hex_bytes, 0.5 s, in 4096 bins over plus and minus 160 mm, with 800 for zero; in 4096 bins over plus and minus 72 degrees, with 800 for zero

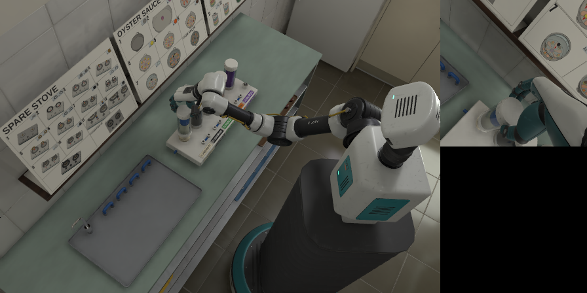R -43 1257 895, 1 100 0, -92 1 40, 51, tips 15 13 124, 24 79 126, 6 79 125, -10 42 56, -22 42 51. Base. Camera 1485, 6 86 51, 100 -8 0

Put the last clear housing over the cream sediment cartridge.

7FC80095F800800800A0A800800800800800800800800800800800800800800800800800800
